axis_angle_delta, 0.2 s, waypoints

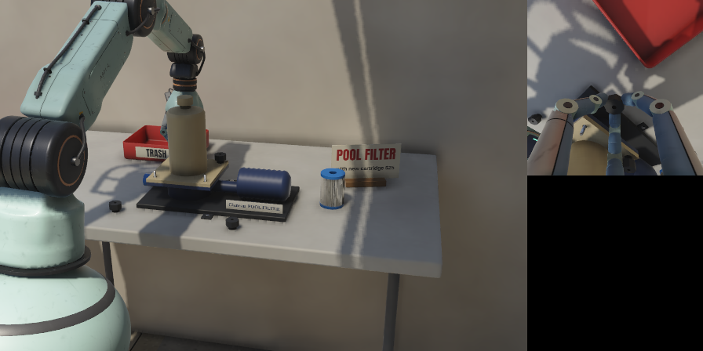R 571 129 833, -11 1 -99, 49 -87 -6, 22, tips 0 -20 146, 17 9 146, -16 9 146. Base. Camera -736 -735 1389, 83 41 -38, 44 -90 -1

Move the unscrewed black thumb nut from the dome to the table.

position: 1.1 0.2 -2.1; rotation: 0.02 0.06 -1.00 16.1; gripper: 0.7; thumb: 0.0 1.1 -0.4; index: -1.2 -0.9 -0.7; middle: 1.2 -0.8 -0.6
base: 0.0 0.0 0.0
